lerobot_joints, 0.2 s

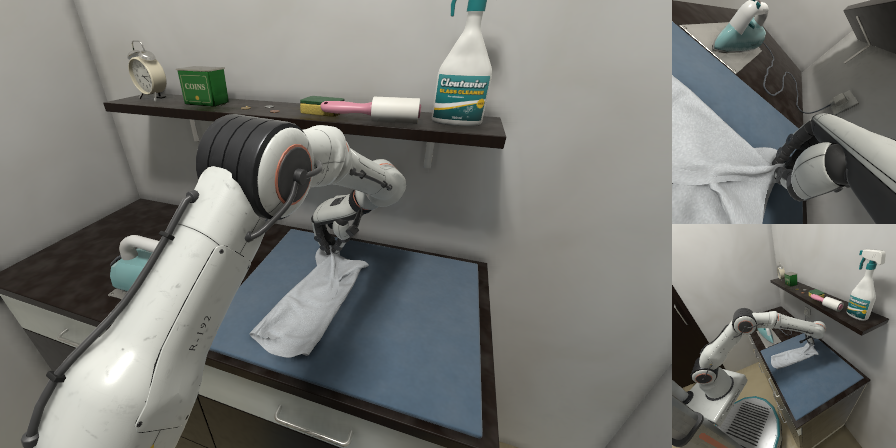R joints 55 44 75 31 67 -137, 577 -489 34, 17 -17 -97, 84 54 5, 0, tips 23 65 173, 34 81 179, 8 68 173, -14 58 85, -31 58 76. Torso joints 495. Camera -129 -153 578, 77 -37 -51, -43 -90 0
{"j1.pos": 55.1, "j2.pos": 43.9, "j3.pos": 75.0, "j4.pos": 30.6, "j5.pos": 67.0, "j6.pos": -136.7, "grip.pos": 0, "thumb_x.pos": 23.4, "thumb_y.pos": 65.0, "thumb_z.pos": 173.1, "index_x.pos": 34.5, "index_y.pos": 81.3, "index_z.pos": 178.9, "middle_x.pos": 7.7, "middle_y.pos": 67.6, "middle_z.pos": 172.7, "ring_x.pos": -14.0, "ring_y.pos": 58.2, "ring_z.pos": 84.9, "little_x.pos": -30.8, "little_y.pos": 57.6, "little_z.pos": 75.9, "t1.pos": 494.8}

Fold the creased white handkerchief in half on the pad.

{"j1.pos": 54.7, "j2.pos": 43.3, "j3.pos": 75.1, "j4.pos": 30.5, "j5.pos": 67.1, "j6.pos": -136.2, "grip.pos": 18, "thumb_x.pos": 21.1, "thumb_y.pos": 40.2, "thumb_z.pos": 177.1, "index_x.pos": 33.3, "index_y.pos": 90.3, "index_z.pos": 177.8, "middle_x.pos": 8.7, "middle_y.pos": 88.6, "middle_z.pos": 177.7, "ring_x.pos": -14.3, "ring_y.pos": 57.0, "ring_z.pos": 93.5, "little_x.pos": -30.0, "little_y.pos": 55.2, "little_z.pos": 83.5, "t1.pos": 494.9}
